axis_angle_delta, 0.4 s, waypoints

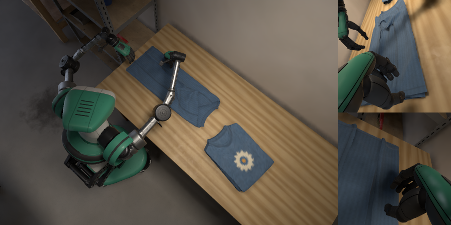R 718 -39 899, -4 -7 -100, 42 90 -7, 32, tips 15 23 124, 21 70 125, 4 71 126, -12 71 122, -28 73 109. L 561 198 898, 1 -9 -100, -23 97 -9, 32, tips 15 -23 125, 21 -70 125, 4 -70 126, -13 -70 122, -28 -73 109. Base. Camera 159 -497 2077, 24 20 -95, 64 -77 0

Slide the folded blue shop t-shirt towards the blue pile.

right position: 0.0 0.0 0.0; rotation: 0.32 -0.85 -0.43 0.3; gripper: 3.2; thumb: 0.0 0.0 0.0; index: 0.0 0.0 0.0; middle: 0.0 0.0 0.0; ring: 0.0 0.0 0.0; little: 0.0 0.1 0.0
left position: -0.2 -0.9 0.0; rotation: -0.88 0.26 -0.39 0.3; gripper: 3.2; thumb: 0.0 0.0 0.0; index: 0.0 0.1 0.0; middle: 0.0 0.1 0.0; ring: 0.0 0.1 0.0; little: 0.0 0.1 0.0
base: 0.2 0.5 0.3
